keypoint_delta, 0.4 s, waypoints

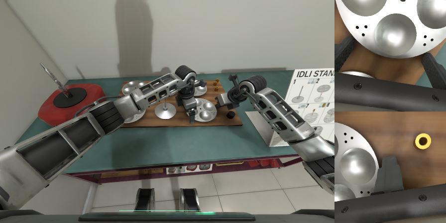R 266 425 398, -11 91 41, 97 0 26, 0. L 99 426 357, 17 98 4, 26 0 -97, 110. Base. Head 0 50. Camera 452, 0 77 64, 100 0 0

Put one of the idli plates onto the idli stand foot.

R489499498501500500501500500 L511499502500501501501500501 B500500500
